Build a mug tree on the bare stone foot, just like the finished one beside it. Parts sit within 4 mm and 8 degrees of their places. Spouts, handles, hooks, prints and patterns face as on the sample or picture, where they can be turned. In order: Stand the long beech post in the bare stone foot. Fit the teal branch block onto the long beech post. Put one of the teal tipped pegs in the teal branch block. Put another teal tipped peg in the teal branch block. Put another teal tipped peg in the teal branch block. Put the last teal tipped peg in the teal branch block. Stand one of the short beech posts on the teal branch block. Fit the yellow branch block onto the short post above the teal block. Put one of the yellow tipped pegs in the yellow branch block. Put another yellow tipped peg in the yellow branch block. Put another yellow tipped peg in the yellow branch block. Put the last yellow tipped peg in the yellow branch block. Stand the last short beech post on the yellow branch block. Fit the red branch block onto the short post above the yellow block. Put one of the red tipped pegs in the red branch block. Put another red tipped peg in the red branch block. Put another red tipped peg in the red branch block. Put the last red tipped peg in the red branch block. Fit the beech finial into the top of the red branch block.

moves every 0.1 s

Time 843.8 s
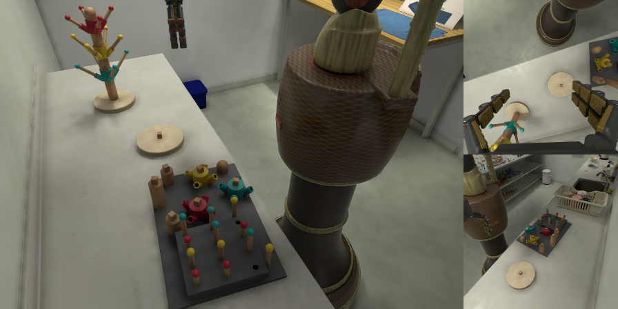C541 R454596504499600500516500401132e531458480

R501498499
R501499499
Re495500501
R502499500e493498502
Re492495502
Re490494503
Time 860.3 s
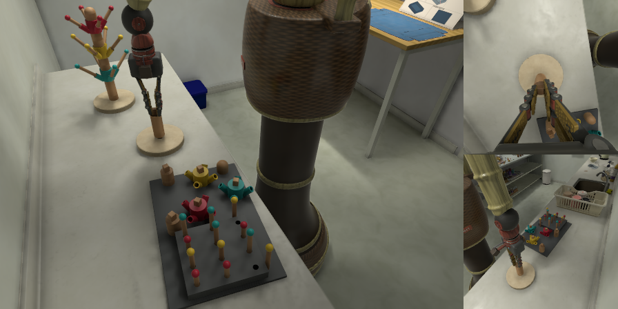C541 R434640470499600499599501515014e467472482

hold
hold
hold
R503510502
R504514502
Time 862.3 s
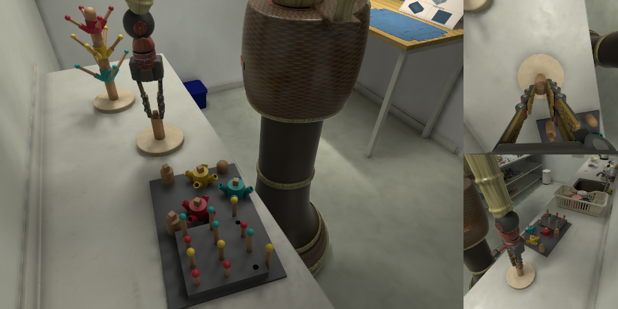C541 R434642470499600499599501515025e467473482

R501492501
R501485501500500500509
R503480499
R508482495
R516487483500502500500
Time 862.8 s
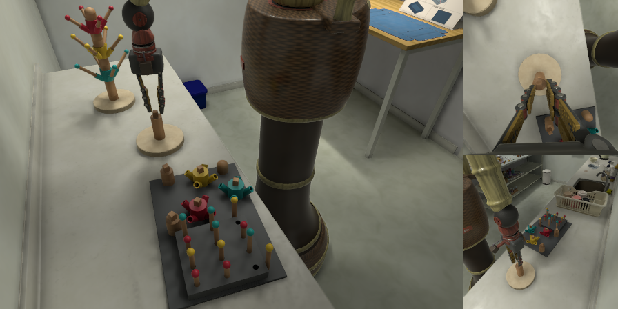C541 R435636469499600499599501515025e470468482

R526492472500503500500
R535495462500504500500
R540496457500505499500
R544498454499506499500
R547501452499507500500
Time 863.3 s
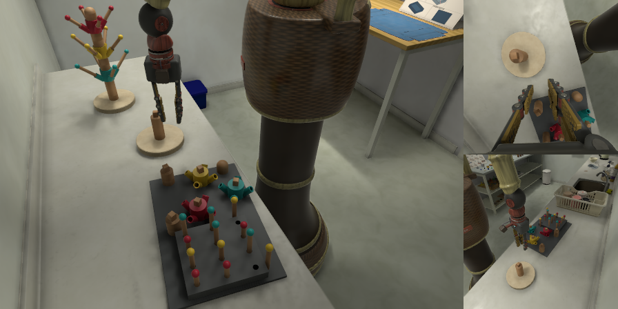C541 R453634449499600500600501507034e481465467

R551506452499508500500
R552510453499508499500
R553513454499508499500
R553513455499508499500
R552511455499507499500
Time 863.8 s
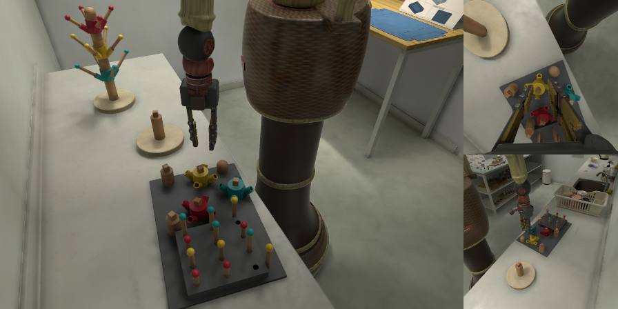C541 R480639424499600500600501493034e497469446

R549510456499506499500
R542509462499505499500
R533508470
R519506482499502500500
R508506493
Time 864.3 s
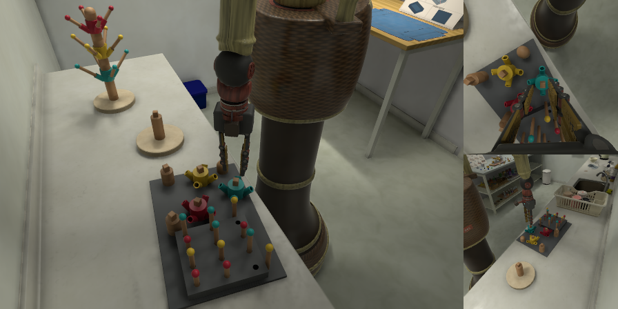C541 R499644407500600500599500486034e511474432

R502504498
hold
hold
hold
hold
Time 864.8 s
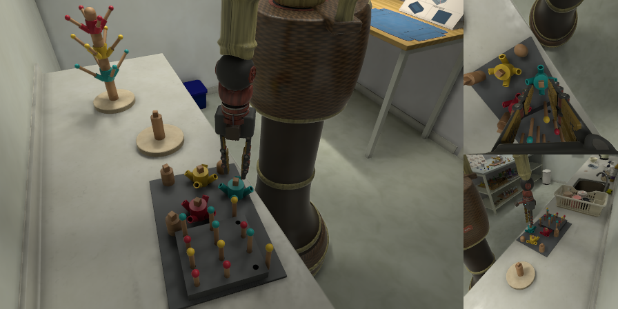C541 R500646406500600499599500485034e512475431

hold
hold
hold
R501504501
R502510501
R502516501
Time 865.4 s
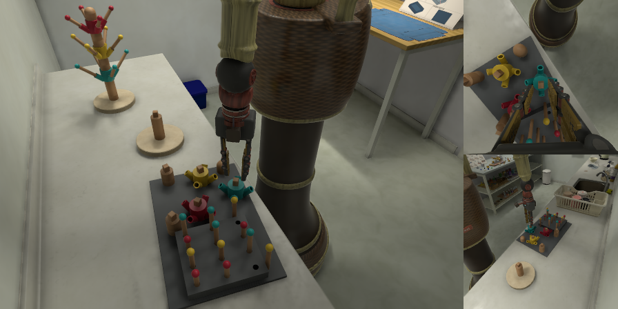C541 R500649406500600499599500485034e511477430

R501518500500500500472
R501517501
R501513501
R501506501
hold
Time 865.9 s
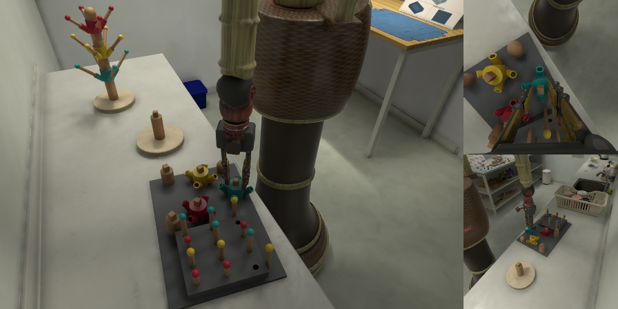C541 R500656405500600500599500485034e510485427

hold
hold
R500499501500500500467
hold
hold
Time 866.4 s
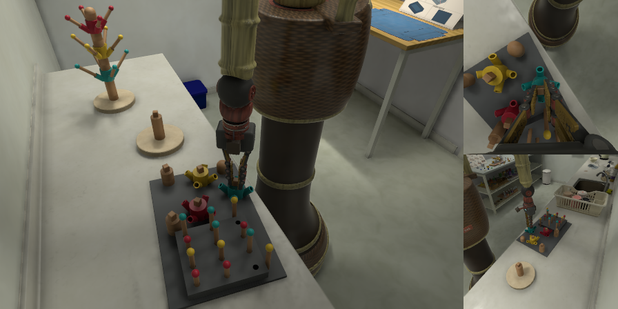C541 R500657406500600500599500485015e510485427

R501498501
hold
hold
hold
hold
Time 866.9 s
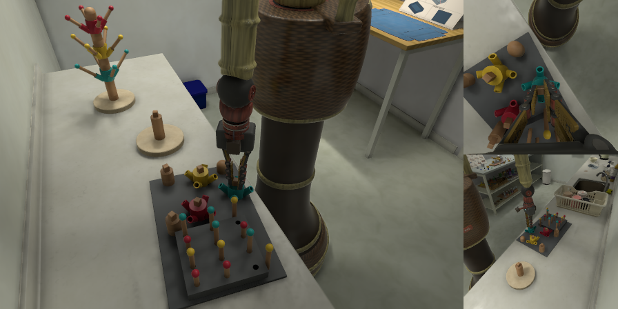C541 R500657406500600500599500485014e510485427

R501491501
R501484501
R500478502
R498476505
R492473513500499500500
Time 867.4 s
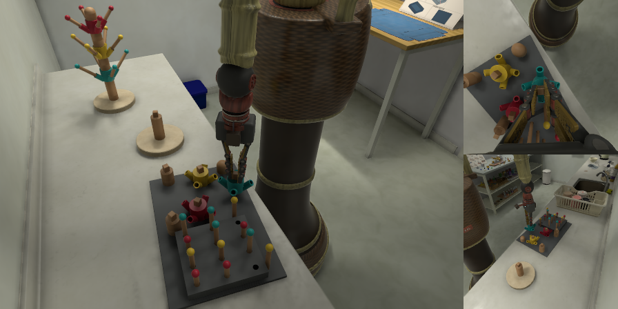C541 R500649406500600499599500485014e511478430

R485472522500498500500
R478472530500496500500
R473471535500496500500
R469471540500495500500
R464472544501493500500
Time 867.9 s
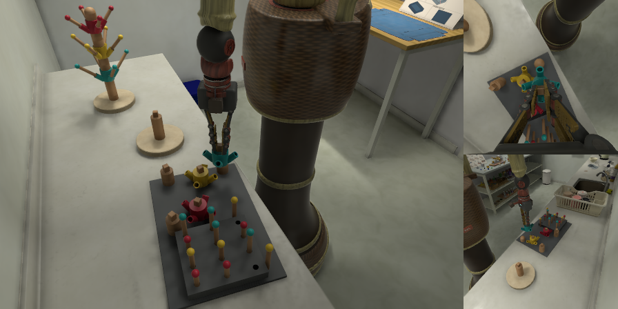C541 R487635421500600498600500491014e503464445

R460476547501492500500
R456480548501492500500
R453486548501492500500
R451489547501492501500
R451489547501492501500
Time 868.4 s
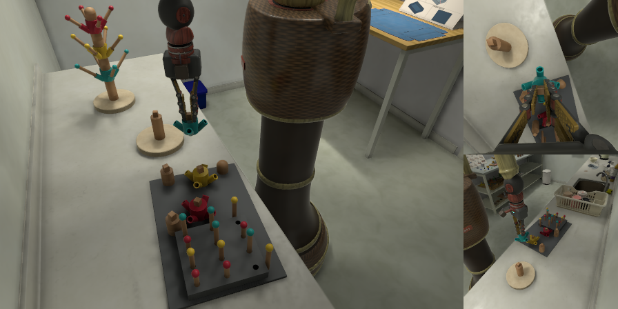C541 R463626445501600498600499506014e489457466

R453487546501493501500
R459485541501495501500
R468486535501497501500
R478489524501498501500
R487493514
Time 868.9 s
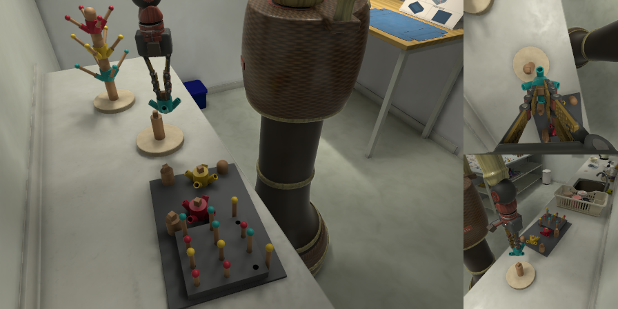C541 R444620464501600499599500514014e481454481

R494496507
R497497503500499500500
hold
hold
hold
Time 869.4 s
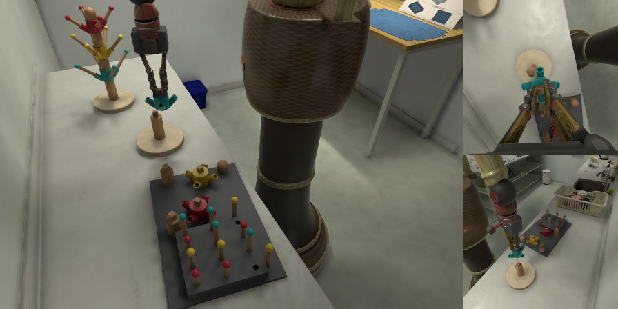C541 R442619465501600499599500515014e480454482

hold
hold
hold
R496501505
R490503508501501501500
R485504512
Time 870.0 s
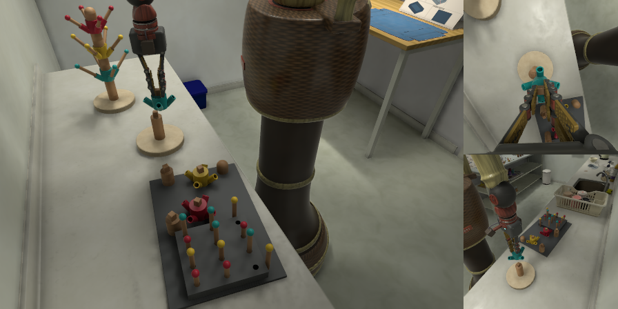C541 R439621467500600500599500514014e479455483

R483505512501500501500
R487507510
R493510506
R498509503
R501509501
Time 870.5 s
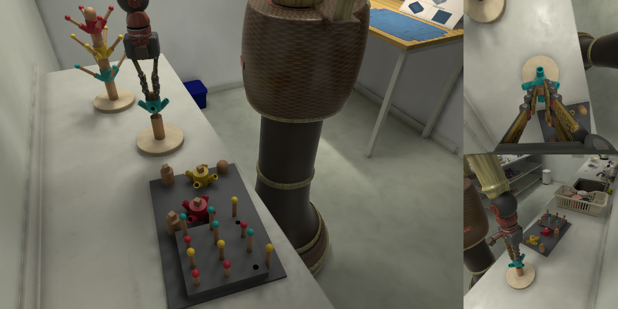C541 R434625470500600501599500515014e474460484

R501509501
R501509501
R501510502
R501512502
R501510502
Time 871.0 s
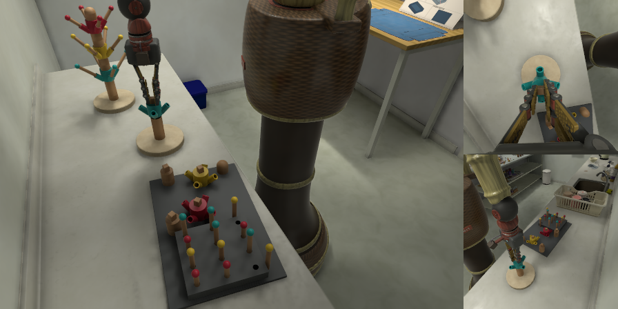C541 R433630470500600500599500515014e472463484

R501507502
hold
hold
R502508502
R503513503
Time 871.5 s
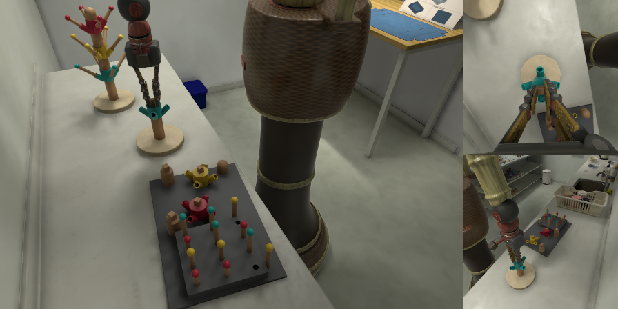C541 R433631470500600500599500515014e471465483

R503516503501500500500
R504518503
R504519503
hold
hold
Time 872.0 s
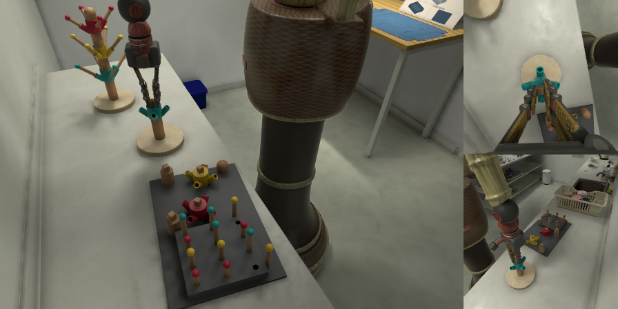C541 R433632470500600500599500515014e470466483

R503514504
R503509503501500500510
R502504503501500500507
R502500503501500500511
R502499503
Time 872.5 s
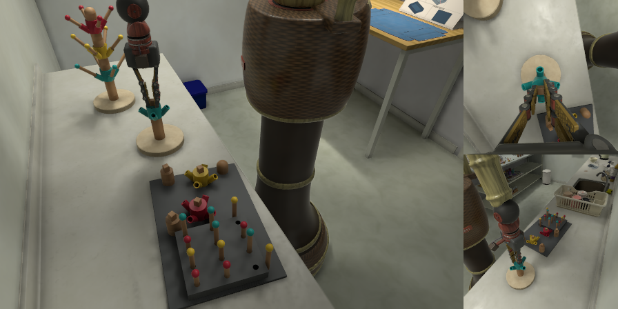C541 R433632470501600500599499515015e470465483

hold
hold
R504498503
R503492502
R502485501500500500504
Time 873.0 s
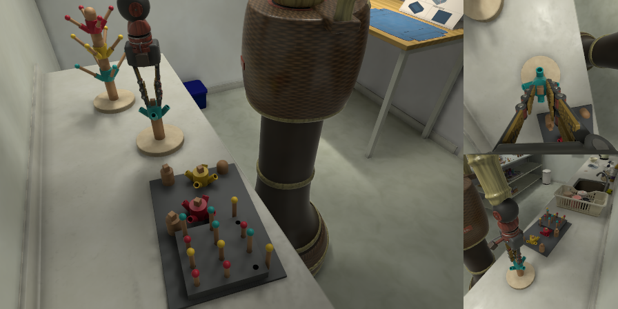C541 R433630470500600501599500515026e471464483

R502482498
R505484493
R510490480499499500500
R514496465499498500500
R519501450499496499500
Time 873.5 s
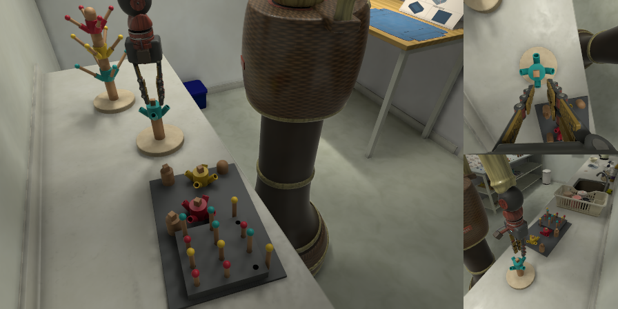C541 R438625459500600500599500517029e476459479

R522503439500495500500
R523504435500494500500
R524504436499493500500
R520504445498493500500
R516504454498494500500
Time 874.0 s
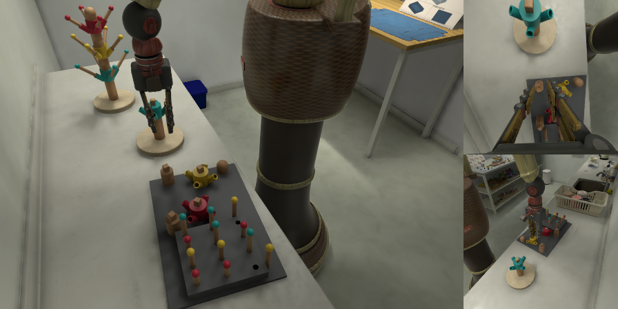C541 R449628427499600501596500528029e485463459

R512504458499494500500
R512505455499494500500
R513506449499494500500
R517507444499493500500
R519507440499493500500
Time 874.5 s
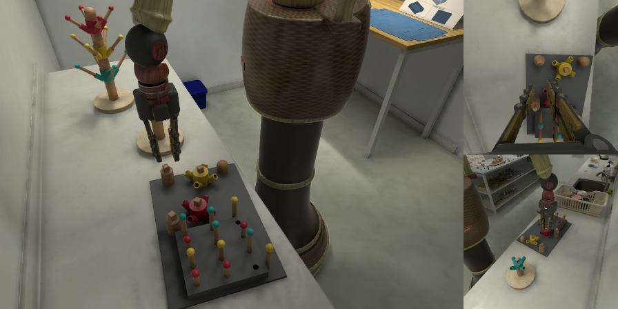C541 R455631404499600501593500537029e491470444

R520507439499493500500
R521507440499494500500
R521506441498494500500
R519506449
R515505460499497500500
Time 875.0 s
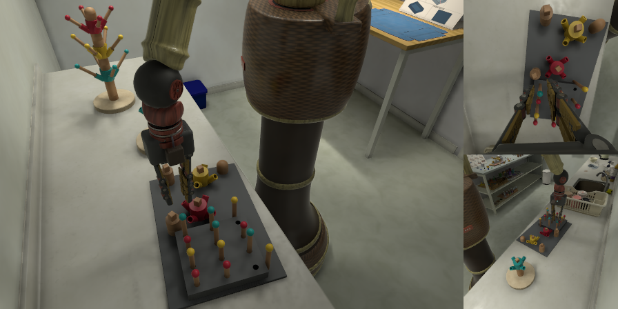C541 R467636371499600500588500547029e499481428

R509505478
R504504491
R501502499
R500500501
hold
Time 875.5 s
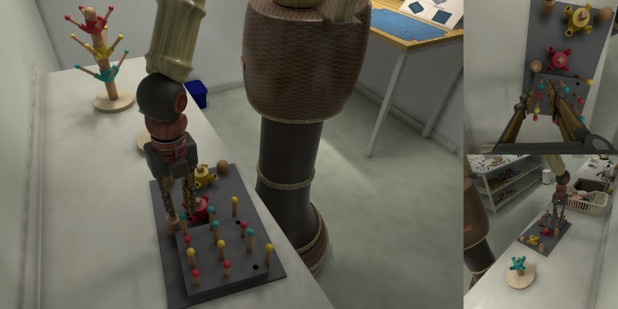C541 R469638366500600500588500548029e501486424

hold
hold
hold
hold
hold
R502503501499500501500
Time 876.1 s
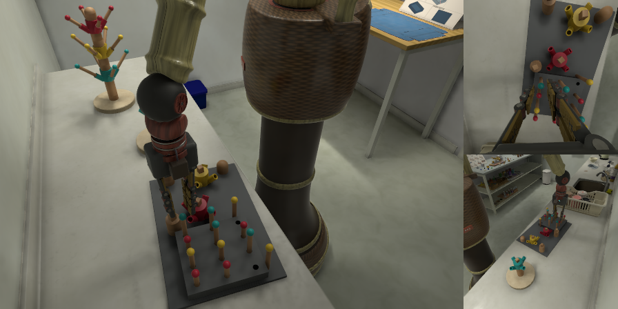C541 R469638366499600500588501548029e501486424

R502511500498500501500
R502521500498500501500
R501527501499500501500
R501532502
R500532501499500501477
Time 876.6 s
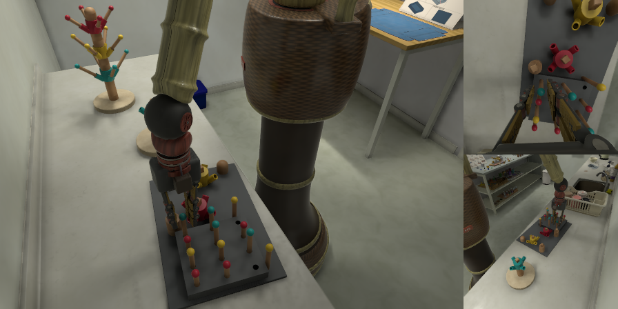C541 R469650366498600498588502548029e500495422

R501525501
R501516501
R501506501
R501501502500500500500
hold
